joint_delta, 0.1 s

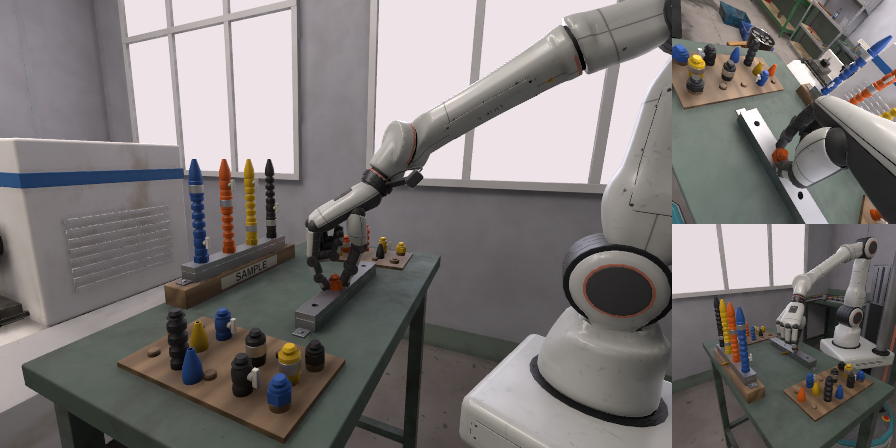R joints -15 -14 132 27 43 -75, 444 204 873, 0 0 -100, 61 80 0, 5, tips 12 48 176, 28 87 177, 10 63 99, -14 58 88, -31 57 80. Torso joints 352. Base. Camera -11 609 1108, 73 -65 -20, -66 -75 1

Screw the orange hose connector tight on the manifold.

R500499501500499501495t512513496i495488496m500500499r500500499l500500500
